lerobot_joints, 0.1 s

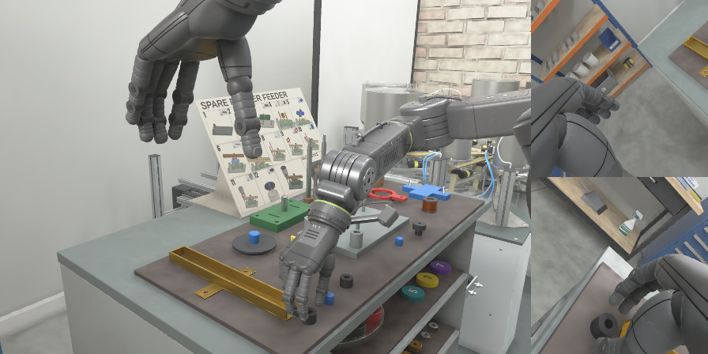R joints 78 -1 -98 93 73 -43 8, 355 226 35, 0 6 -100, -1 100 6, 32, tips 13 17 105, 20 62 105, 5 62 105, -9 34 56, -18 33 50. L joints 59 131 -38 121 120 -65 3, 300 455 324, 0 0 -100, -100 0 0, 81, tips 13 10 103, 18 -89 104, 3 -90 105, -11 -90 102, -24 -88 86. Torso joints 712. Base. Camera 29 688 397, 64 -71 -29, -75 -67 0
{"right_j1.pos": 78.1, "right_j2.pos": -1.5, "right_j3.pos": -97.6, "right_j4.pos": 92.9, "right_j5.pos": 72.5, "right_j6.pos": -43.0, "right_j7.pos": 8.0, "right_grip.pos": 40, "right_thumb_x.pos": 12.9, "right_thumb_y.pos": 17.1, "right_thumb_z.pos": 104.6, "right_index_x.pos": 19.6, "right_index_y.pos": 61.7, "right_index_z.pos": 105.2, "right_middle_x.pos": 5.4, "right_middle_y.pos": 61.7, "right_middle_z.pos": 105.3, "right_ring_x.pos": -8.7, "right_ring_y.pos": 33.8, "right_ring_z.pos": 55.6, "right_little_x.pos": -18.2, "right_little_y.pos": 33.0, "right_little_z.pos": 50.4, "left_j1.pos": 59.4, "left_j2.pos": 131.4, "left_j3.pos": -38.1, "left_j4.pos": 121.5, "left_j5.pos": 120.1, "left_j6.pos": -64.8, "left_j7.pos": 2.8, "left_grip.pos": 100, "left_thumb_x.pos": 12.6, "left_thumb_y.pos": 10.4, "left_thumb_z.pos": 103.3, "left_index_x.pos": 17.7, "left_index_y.pos": -89.1, "left_index_z.pos": 104.2, "left_middle_x.pos": 3.3, "left_middle_y.pos": -89.6, "left_middle_z.pos": 105.2, "left_ring_x.pos": -10.6, "left_ring_y.pos": -90.1, "left_ring_z.pos": 102.1, "left_little_x.pos": -23.7, "left_little_y.pos": -87.9, "left_little_z.pos": 85.7, "t1.pos": 712.2, "forward.pos": 0.0, "left.pos": 0.0, "turn_left.pos": 0.0}

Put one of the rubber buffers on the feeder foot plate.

{"right_j1.pos": 76.7, "right_j2.pos": -1.5, "right_j3.pos": -98.0, "right_j4.pos": 92.2, "right_j5.pos": 71.3, "right_j6.pos": -42.7, "right_j7.pos": 7.6, "right_grip.pos": 40, "right_thumb_x.pos": 12.8, "right_thumb_y.pos": 16.9, "right_thumb_z.pos": 104.6, "right_index_x.pos": 19.6, "right_index_y.pos": 61.4, "right_index_z.pos": 105.9, "right_middle_x.pos": 5.4, "right_middle_y.pos": 61.9, "right_middle_z.pos": 105.3, "right_ring_x.pos": -8.8, "right_ring_y.pos": 33.9, "right_ring_z.pos": 55.4, "right_little_x.pos": -18.0, "right_little_y.pos": 33.0, "right_little_z.pos": 50.5, "left_j1.pos": 59.4, "left_j2.pos": 131.4, "left_j3.pos": -38.1, "left_j4.pos": 121.5, "left_j5.pos": 120.0, "left_j6.pos": -64.7, "left_j7.pos": 2.8, "left_grip.pos": 100, "left_thumb_x.pos": 12.6, "left_thumb_y.pos": 10.4, "left_thumb_z.pos": 103.3, "left_index_x.pos": 17.7, "left_index_y.pos": -89.1, "left_index_z.pos": 104.2, "left_middle_x.pos": 3.3, "left_middle_y.pos": -89.6, "left_middle_z.pos": 105.2, "left_ring_x.pos": -10.6, "left_ring_y.pos": -90.1, "left_ring_z.pos": 102.1, "left_little_x.pos": -23.7, "left_little_y.pos": -87.9, "left_little_z.pos": 85.7, "t1.pos": 712.5, "forward.pos": 0.0, "left.pos": 0.3, "turn_left.pos": 0.0}
